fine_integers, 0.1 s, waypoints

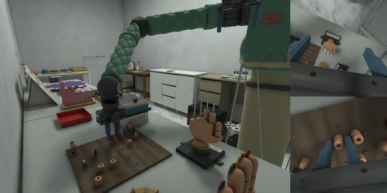R 824 -455 838, 0 0 -100, -98 19 0, 27. L 441 -134 1262, 0 0 -100, 0 100 0, 110. Base. Camera 1161 31 1167, -72 -64 -27, -66 75 -2
82395,-45498,83807,19993,-24228,-38,2671,44093,-13403,126192,1,-31400,-36,11000,0,0,0

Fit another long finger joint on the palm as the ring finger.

82342,-45501,83597,19995,-24258,83,2671,44046,-13457,126200,0,-31411,-19,11000,40,-49,2
